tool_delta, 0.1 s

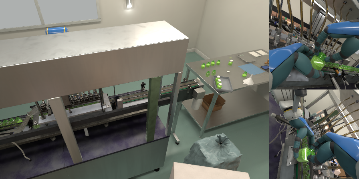R -649 1093 1408, -2 95 -32, 93 -10 -37, 20, tips 16 27 124, 21 62 126, 4 61 125. L -644 1133 1408, -84 34 -42, -43 4 90, 56, tips 15 -9 125, 21 -81 126, 4 -79 125. Base. Camera 2236, 0 63 77, 100 0 0

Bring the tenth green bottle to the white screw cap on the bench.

R500500500500500500485t503519495i500487495m500495498 L500500500500500500494t500498500i500504500m500505500
